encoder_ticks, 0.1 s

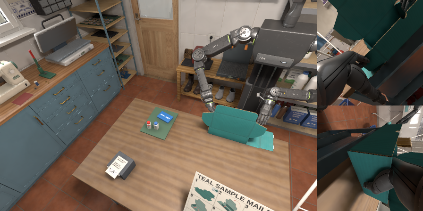R joints 39 57 -81 94 80 -10 -89, 489 -217 877, 69 -3 -72, -8 99 -13, 4, tips 13 31 104, 17 48 105, 4 48 104, -10 47 102, -24 45 92. L joints 2 31 -67 122 -33 -77 74, 324 58 895, 21 0 -98, -98 2 -21, 81, tips 13 10 103, 18 -89 104, 3 -90 105, -11 -90 103, -23 -88 86. Torso joints 875. Base. Camera 1258 -70 1832, -55 -43 -71, -53 84 -9
2494,2699,1121,3114,2956,1935,1036,4,13,31,104,17,48,105,4,48,104,-10,47,102,-24,45,92,2073,2406,1281,3435,1672,1169,2891,81,13,10,103,18,-89,104,3,-90,105,-11,-90,103,-23,-88,86,875,0,0,2048

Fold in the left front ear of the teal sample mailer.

2482,2690,1115,3097,2959,1961,1018,0,16,58,91,16,35,99,4,42,102,-10,43,100,-23,46,91,2087,2390,1335,3370,1678,1289,2852,81,13,11,104,18,-90,104,3,-90,105,-11,-90,103,-23,-88,86,874,0,0,2048
